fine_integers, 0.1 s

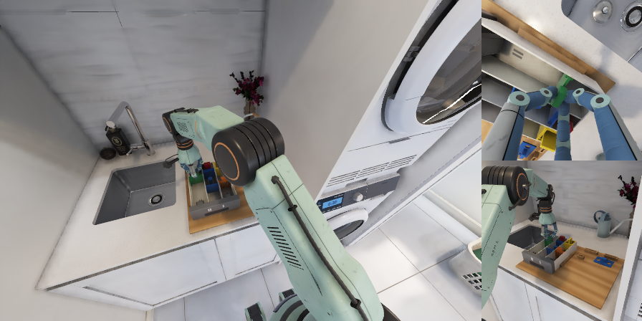R 561 231 86, -4 -2 -100, 100 1 -4, 6, tips 0 -15 146, 6 7 143, -6 7 143. Base. Head -18 43. Camera 51 184 609, 69 -22 -69, -31 -95 0
56105,23056,8589,-21977,-22274,623,630,0,-1484,14636,564,730,14292,-591,728,14293,0,0,0,-3148,7588

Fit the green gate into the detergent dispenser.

56105,23056,8089,-21976,-22275,620,440,0,617,13437,-945,-752,12990,997,-753,12987,-2,-1,0,-3136,7586
